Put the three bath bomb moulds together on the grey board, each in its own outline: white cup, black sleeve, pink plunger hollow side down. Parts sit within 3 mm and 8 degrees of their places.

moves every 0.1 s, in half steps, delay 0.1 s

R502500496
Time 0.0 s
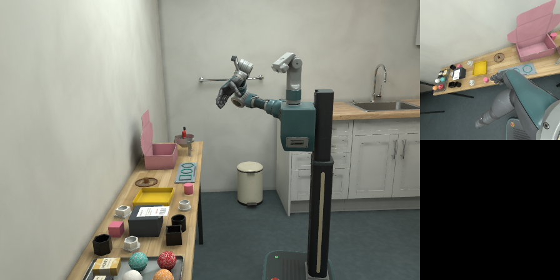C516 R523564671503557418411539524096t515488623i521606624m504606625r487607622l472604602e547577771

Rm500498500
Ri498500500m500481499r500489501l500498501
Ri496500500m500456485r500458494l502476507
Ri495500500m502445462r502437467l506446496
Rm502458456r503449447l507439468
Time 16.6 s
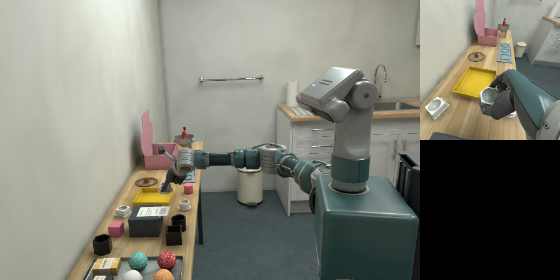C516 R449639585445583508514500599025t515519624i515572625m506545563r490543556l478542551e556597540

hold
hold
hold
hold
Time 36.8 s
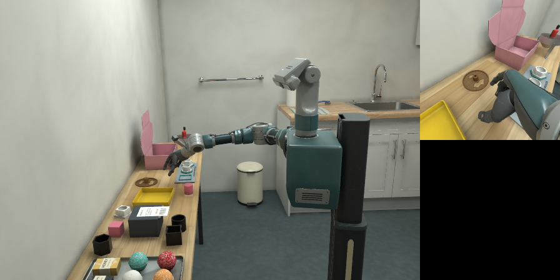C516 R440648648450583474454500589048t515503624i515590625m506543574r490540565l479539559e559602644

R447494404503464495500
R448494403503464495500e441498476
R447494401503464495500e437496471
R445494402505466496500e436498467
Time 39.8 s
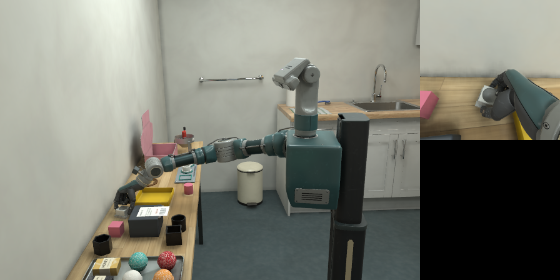C516 R405662577482589458408500540028t515516624i515575625m506543574r490540566l479540559e517610610

Rt501500500i500501500
Rt501506499i501494499m500500499r500500499
Rt501513498i502488498m500500497r500500497l500500497
Rt501517497i502483496
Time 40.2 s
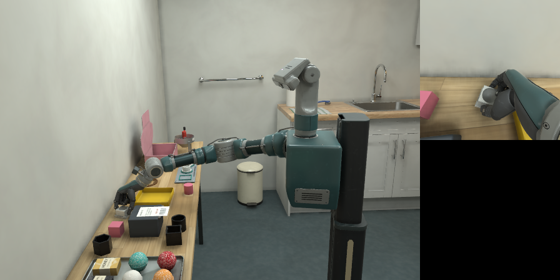C516 R405662577482589458408500540026t515517624i515574625m506543574r490540566l479540559e517610610

Rm500500497r500500497
Rt501517497i501483496m500500497r500500497l501501498
Rm500500497r500500497l501501498
Rm500500497r500500497l501501498
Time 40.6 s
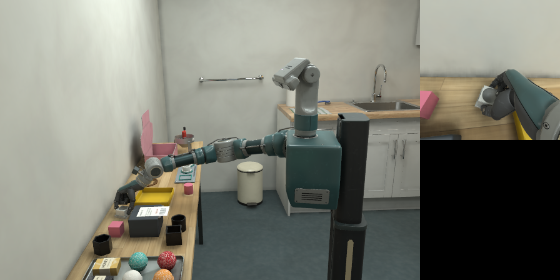C516 R405662577482589458408500540024t515518624i515572625m506543570r490540562l479540556e517610610

Rm500500497r500500497l500500498
R502494499
R503472500m500500497r500501498l500500498
R505448503500502500500
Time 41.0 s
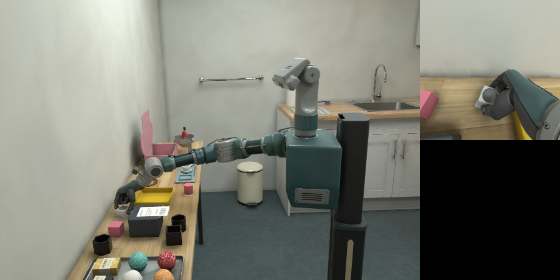C516 R405662577482589458408500540024t515518624i515572625m506544567r490540559l479540553e517610610

R518434519500508500500e511464530
R530434540500516500500t500517497m500501498r499501499l500501499
R546448566500524500500
R557468582500528500500
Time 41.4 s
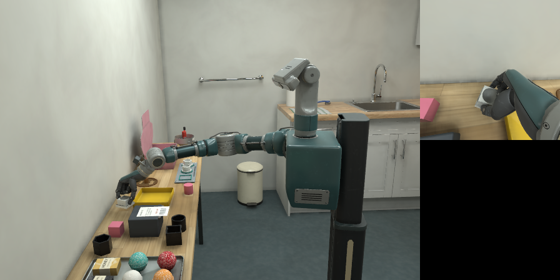C516 R407650581479589459411500545024t515518624i515572625m506544564r490541557l479541552e520603616

R562486591500532500500t501517497m500501499r500501499
R562496591500534500500e561492556
R562502591500536500500
R561504592502536499500
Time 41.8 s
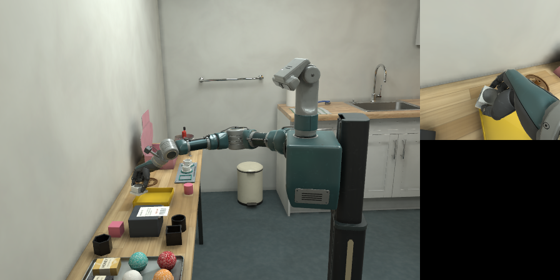C516 R419646600470589465423500564025t514518624i515572625m506545562r490542556l478542551e532601630

R561506590500538497500
R560506588499538498500
R560506588500538500500e549498527
R560504588500538500500e546496524
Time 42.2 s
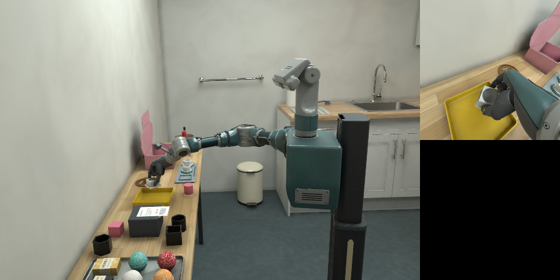C516 R431647620463589474444500583025t514519624i515572625m506545562r490542556l478542551e544601638

R560504588500538500500e543496521
R561506590500538500500e545496520
R561506590502538499500
R559506591502536499500
